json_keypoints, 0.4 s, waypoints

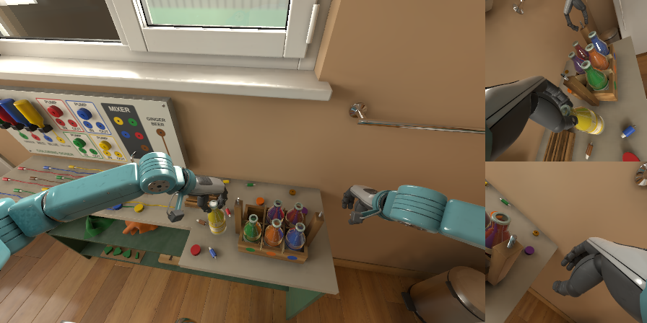R 459 -262 153, 0 0 -100, 100 0 0, 35, tips 15 22 124, 21 72 125, 4 72 125. L 420 138 160, 0 1 -100, -66 75 1, 18, tips 15 -29 124, 21 -62 126, 4 -62 126. Base. Camera 128 12 639, 72 10 -69, 14 -99 0
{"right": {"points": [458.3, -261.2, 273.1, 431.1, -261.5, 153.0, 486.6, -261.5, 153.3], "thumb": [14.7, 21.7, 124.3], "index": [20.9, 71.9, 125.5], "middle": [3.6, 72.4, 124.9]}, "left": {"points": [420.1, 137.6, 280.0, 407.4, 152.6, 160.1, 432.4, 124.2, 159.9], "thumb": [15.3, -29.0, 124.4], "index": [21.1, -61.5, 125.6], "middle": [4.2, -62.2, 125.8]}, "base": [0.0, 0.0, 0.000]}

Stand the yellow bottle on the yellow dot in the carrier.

{"right": {"points": [458.0, -261.2, 273.2, 430.8, -261.5, 153.0, 486.5, -261.4, 153.3], "thumb": [14.7, 21.3, 124.3], "index": [20.9, 72.2, 125.5], "middle": [3.6, 72.3, 125.0]}, "left": {"points": [418.8, 134.9, 366.9, 411.1, 144.4, 247.0, 426.2, 127.2, 246.8], "thumb": [16.3, -45.0, 119.4], "index": [20.3, -50.6, 121.7], "middle": [4.7, -56.3, 123.4]}, "base": [0.0, 0.2, 0.000]}
